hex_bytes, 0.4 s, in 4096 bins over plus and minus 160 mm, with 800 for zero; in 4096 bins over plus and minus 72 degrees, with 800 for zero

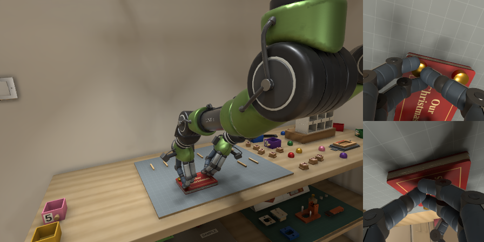R 69 374 706, -60 78 -16, 19 -5 -98, 0, tips 0 -6 144, 12 2 143, -12 4 146. L -13 374 637, -1 100 0, -52 0 85, 0, tips 0 5 141, 12 -13 145, -12 -1 141. Base. Camera 415, -2 24 97, 100 7 0

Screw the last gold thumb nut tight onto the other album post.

800800800800800800FFF800800800800800800800800800800800800800800800E128009B28CA8006A68848006A8874800800800
